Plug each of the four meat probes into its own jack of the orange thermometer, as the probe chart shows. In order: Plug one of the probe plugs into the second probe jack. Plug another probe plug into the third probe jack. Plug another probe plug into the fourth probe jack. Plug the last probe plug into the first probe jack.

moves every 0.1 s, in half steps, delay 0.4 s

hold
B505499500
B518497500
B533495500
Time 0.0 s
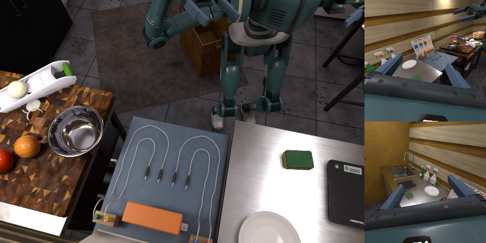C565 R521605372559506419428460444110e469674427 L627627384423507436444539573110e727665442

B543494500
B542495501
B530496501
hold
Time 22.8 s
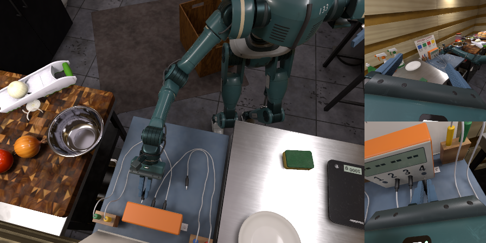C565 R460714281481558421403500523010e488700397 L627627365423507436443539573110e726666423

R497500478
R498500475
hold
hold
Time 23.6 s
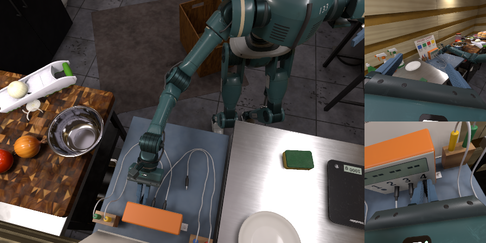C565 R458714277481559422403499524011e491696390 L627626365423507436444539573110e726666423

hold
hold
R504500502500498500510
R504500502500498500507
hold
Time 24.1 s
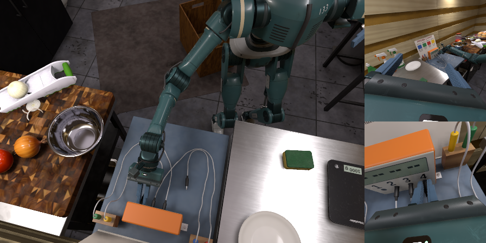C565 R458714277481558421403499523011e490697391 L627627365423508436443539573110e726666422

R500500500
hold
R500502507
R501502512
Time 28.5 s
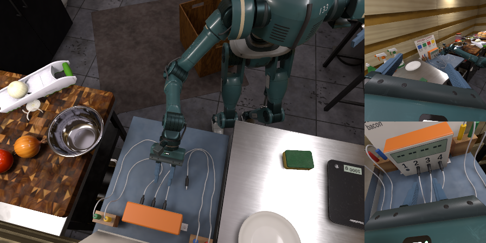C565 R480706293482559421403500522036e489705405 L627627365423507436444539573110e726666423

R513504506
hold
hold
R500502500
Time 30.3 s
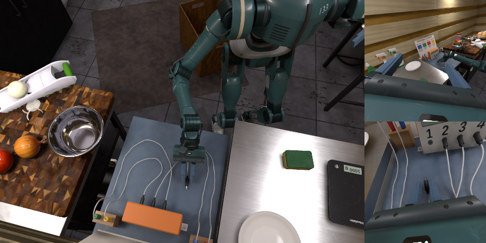C565 R499721296494560420400500507020e493712411 L627627365423507436443539573110e726665423

hold
R500500500500498500480
hold
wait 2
R498486497
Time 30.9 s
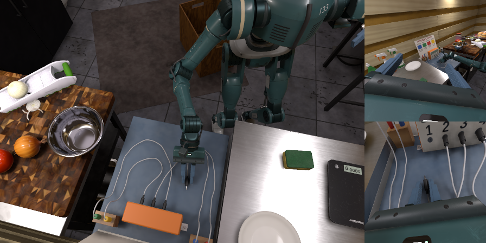C565 R499722295494560420400500507020e493712411 L627627365423507436443539573110e726665423

R496462486
R486454468500506500500
R473468448500516500500
R465484437500522500500
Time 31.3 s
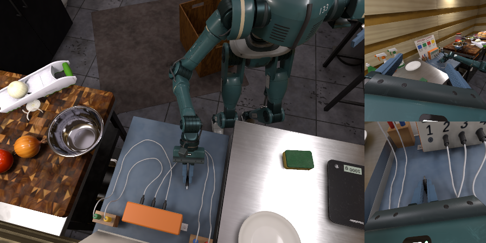C565 R499722295495560420400500506010e493712411 L627627365423507436443539573110e726665423

R465492437500520500500
R473496446500514500500
R484500458
R493500471
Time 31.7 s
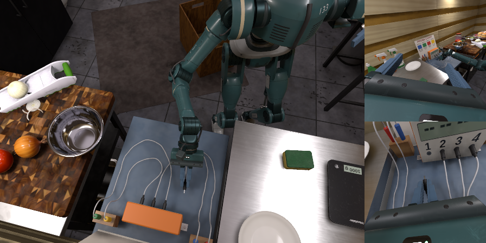C565 R496715289491560420401500512010e494709403 L627627365423507436443539573110e726665423

hold
Re493494500
R500500500
Re488492501
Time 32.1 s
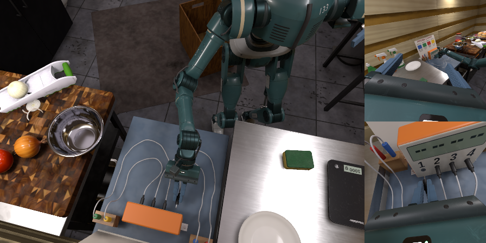C565 R489714278482560422402500522010e498705392 L627627365423507436443539573110e726665423

hold
hold
R500500500
hold
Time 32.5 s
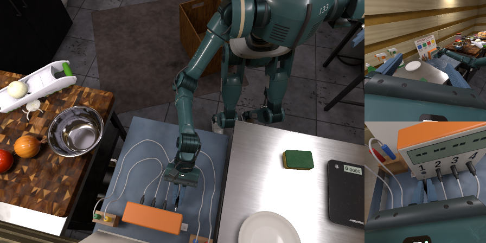C565 R489714276482560422403500522010e498704390 L627627365423507436444539573110e726665423

hold
R498500494
R498500489
R498500487
R497500485
R497500481
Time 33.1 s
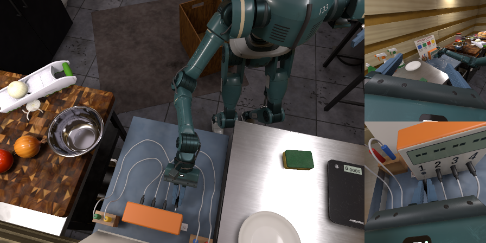C565 R489714276482560422402500522010e497703391 L627627365423507436443539573110e726666423

R496500479
R494500477
R494498477
R494498477
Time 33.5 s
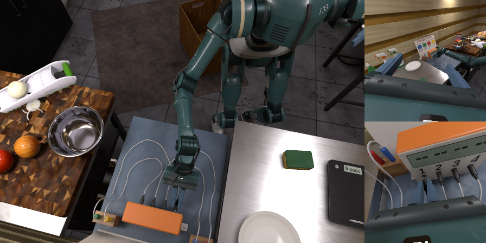C565 R488714273482560422402500522010e498702388 L627627365423507436443539573110e726666423

hold
hold
R498500497
R499500503e488500511
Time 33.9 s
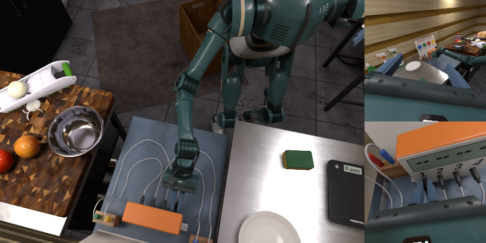C565 R488714271482561423403500522011e499700385 L627626365423507436444539573110e726666423

Re488498511
hold
R501500502
hold
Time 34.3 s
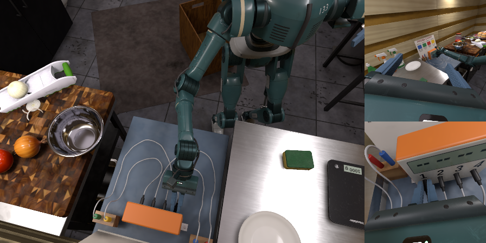C565 R488714270482561422403500522011e499700385 L627627365423507436443539573110e726666423

R501500502500500500515
hold
hold
hold
R501496504
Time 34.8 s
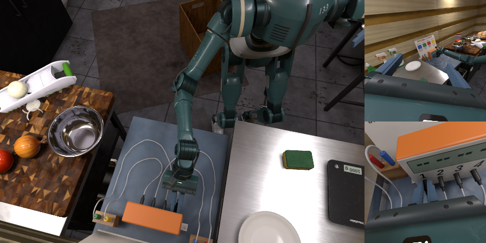C565 R488714270482560422403500522011e498700386 L627627365423507436443539573110e726666423

R503474519
R505450537
R510438555
R514442568500502500500
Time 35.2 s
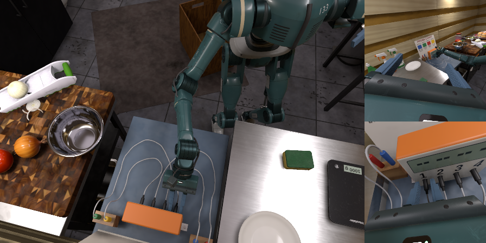C565 R488714270482560422403500522026e498700386 L627627365423507436443539573110e726666423

R514442579
R516442585
R518442589
R518446584
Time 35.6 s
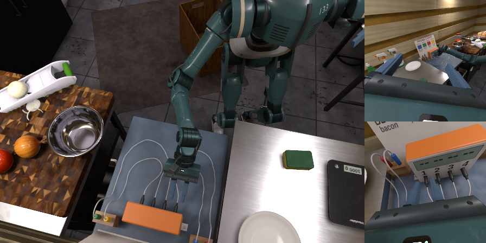C565 R490704280482560422403500522026e493700390 L627627365423507436444539573110e726666423

R512466554
hold
hold
hold
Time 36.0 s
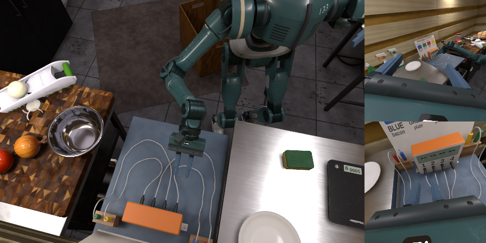C565 R494692298482559422403500523026e486699400 L627627365423507436444539573110e726666423

hold
hold
hold
hold
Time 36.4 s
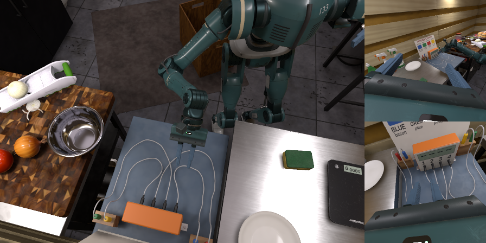C565 R495689302482560422403500523026e483699403 L627627365423507436444539573110e726666423

hold
hold
hold
hold
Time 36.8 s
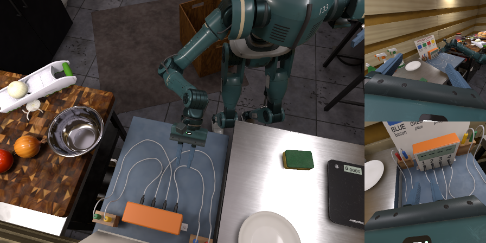C565 R495689302482560422403500523026e483699403 L627627365423507436444539573110e726666423

hold
hold
hold
hold
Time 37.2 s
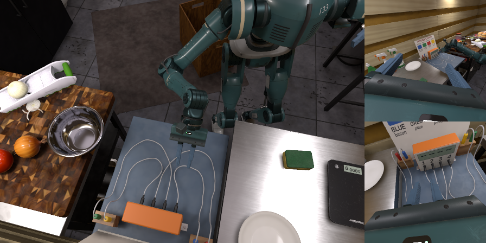C565 R495689302482560422403500523026e483699403 L627627365423507436444539573110e726666423

done
